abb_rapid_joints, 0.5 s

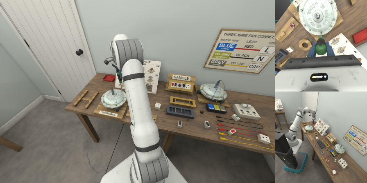R joints 18 35 76 0 68 -117, 652 -187 224, 1 0 -100, 99 16 1, 31. Torso joints 466. Base. Head -35 43. Camera -8 103 706, 60 -42 -68, -57 -82 0
MoveAbsJ [17.5,34.9,76.2,0.0,68.5,-116.7], vmax, fine, tool0;
g_MoveTo 30.9;
Set_torso [466.3];
Set_base [0.0,0.0,0.0];
Set_head [-34.8,42.6];

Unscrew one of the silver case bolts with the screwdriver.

MoveAbsJ [17.5,34.8,76.2,0.3,68.5,-47.7], vmax, fine, tool0;
g_MoveTo 21.7;
Set_base [0.3,0.0,0.0];
